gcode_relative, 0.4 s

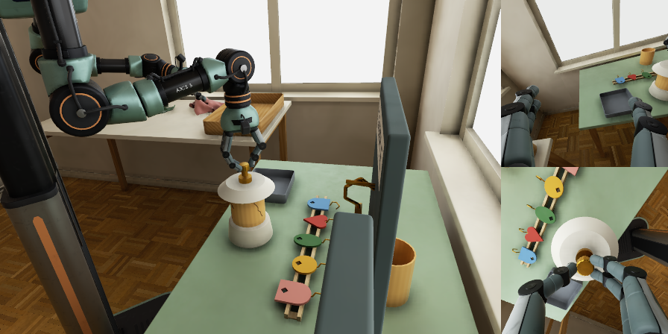R 362 -228 223, 0 0 -100, -97 23 0, 17, tips 0 -18 145, 12 16 146, -12 15 146. L 461 202 324, 69 -65 -32, -73 -62 -29, 126, tips 0 75 145, 12 -74 147, -12 -74 147. Base. Camera 56 -900 578, 39 81 -45, 88 -47 -8

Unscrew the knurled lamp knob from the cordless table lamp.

T1 G91 G1 X-0.4 Y-0.5 Z0.8 A0.0 B0.0 C-12.2 S25.1
T1 M100 (thumb) 0.0 -11.0 3.0
T1 M100 (index) 0.0 11.1 2.1
T1 M100 (middle) 0.0 10.5 2.1
